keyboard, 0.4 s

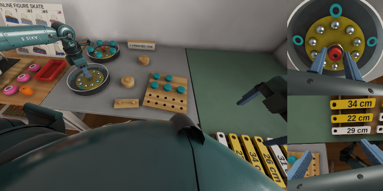R 309 282 118, -1 100 1, 7 1 -100, 106. L -308 404 438, 0 100 0, 57 0 -82, 37. Base. Head 17 54. Camera 466, 0 81 58, 100 0 0

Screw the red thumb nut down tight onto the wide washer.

L> q3 x37
